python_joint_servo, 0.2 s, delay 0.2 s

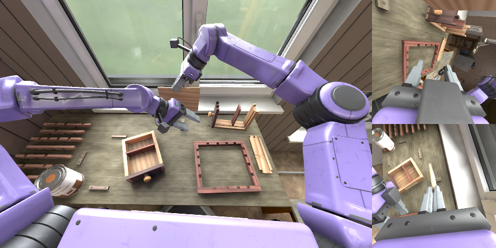R joints 109 16 87 70 104 84 -63, 553 70 268, -2 57 -82, 100 3 0, 5. L joints 135 45 51 125 -27 -30 57, 421 1 202, 10 -76 -64, 9 -64 77, 56. Torso joints 517. Base. Head 3 53. Camera 125 4 584, 61 3 -79, 6 -100 0
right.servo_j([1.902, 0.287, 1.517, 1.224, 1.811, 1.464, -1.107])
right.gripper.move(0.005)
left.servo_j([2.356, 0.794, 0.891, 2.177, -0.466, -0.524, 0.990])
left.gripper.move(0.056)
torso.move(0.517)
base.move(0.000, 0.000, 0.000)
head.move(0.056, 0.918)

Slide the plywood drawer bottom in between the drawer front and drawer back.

right.servo_j([2.010, 0.497, 1.518, 1.269, 1.817, 1.662, -1.259])
right.gripper.move(0.000)
left.servo_j([2.357, 0.793, 0.891, 2.178, -0.466, -0.524, 0.992])
